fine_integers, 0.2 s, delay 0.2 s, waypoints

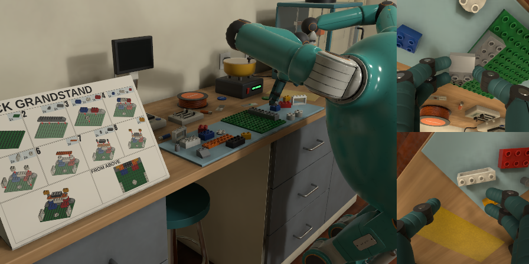R 440 -312 103, -1 0 -100, 66 75 0, 57, tips 0 -38 146, 12 37 146, -12 36 147. L 431 -63 82, 28 14 -95, -49 87 -1, 25, tips 0 20 145, 12 -23 146, -12 -23 146. Base. Camera -320 1129 494, 65 -67 -37, -72 -70 0
44008,-31195,10348,-11023,-29357,36,5745,0,-3793,14568,1151,3677,14629,-1152,3647,14674,43091,-6276,8174,-7185,27316,960,2535,0,1991,14458,1152,-2252,14600,-1151,-2256,14598,0,0,0

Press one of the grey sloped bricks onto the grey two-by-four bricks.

44260,-30976,10078,-11007,-29367,105,5722,0,-3814,14570,1151,3709,14633,-1151,3637,14694,40093,-4854,8641,-3539,28016,472,1093,0,-270,13389,1151,-255,13899,-1151,-374,13914,-65,25,-3
